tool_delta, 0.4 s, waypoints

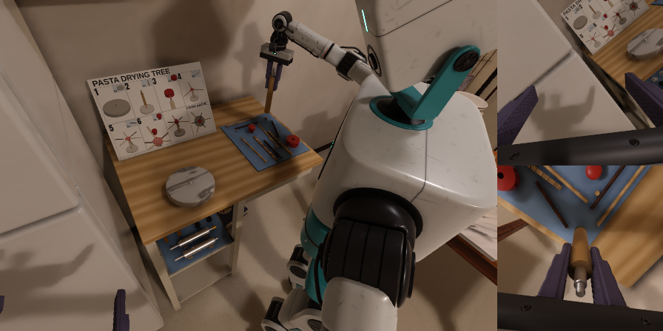R 148 529 1011, 0 100 0, -86 0 50, 26. L -221 398 96, -38 33 87, 88 43 21, 128. Base. Camera 716, 6 72 69, 100 -9 0

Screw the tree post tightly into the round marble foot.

R556504466500500474474 L500500501 B500500500
